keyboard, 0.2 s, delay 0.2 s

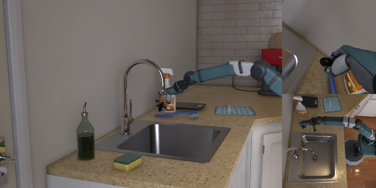R 109 401 1940, -22 97 14, -83 -26 50, 6, tips 16 39 122, 21 59 125, 4 61 125. Camera 1387, 0 16 99, 100 1 0

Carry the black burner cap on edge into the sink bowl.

> a6 f4 s44 k1 q3 l3 x6 thumb -1 0 0 index 0 -1 -1 middle 0 0 -1
